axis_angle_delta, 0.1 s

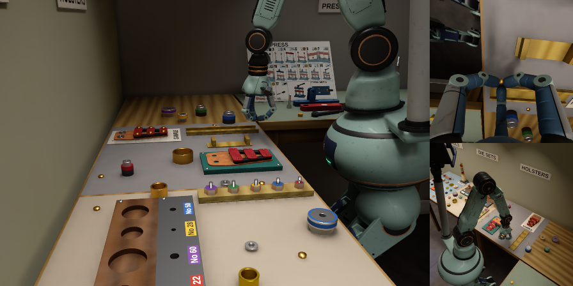R 287 -46 62, 0 -1 -100, 99 -16 1, 8, tips 0 -13 132, 10 6 132, -10 6 132. Base. Camera 271 1074 379, 13 -93 -33, -99 -13 0

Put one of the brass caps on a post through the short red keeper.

position: -0.7 5.4 -0.1; rotation: 0.31 0.04 0.95 1.6; gripper: 0.0; thumb: 0.0 0.7 -0.5; index: -0.9 -0.5 -0.7; middle: 1.0 -0.6 -0.7
base: 0.0 0.0 0.0
